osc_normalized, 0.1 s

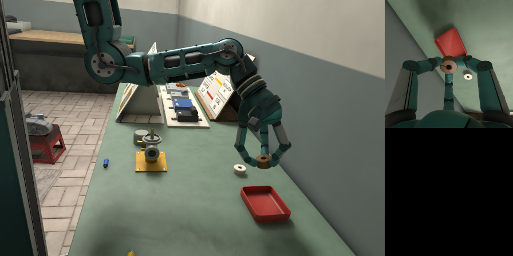R 434 -254 939, 22 -16 -96, -26 94 -22, 31, tips 0 -24 151, 21 12 152, -20 12 152. Base. Camera 34 -656 1234, 42 81 -41, 90 -42 10

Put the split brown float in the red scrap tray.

[0.049, -0.032, -0.070, 0.070, 0.087, 0.001, 0.78, 0.000, 0.006, -0.006, -0.013, -0.006, -0.006, 0.006, -0.006, -0.006, 0.000, 0.000, 0.000]
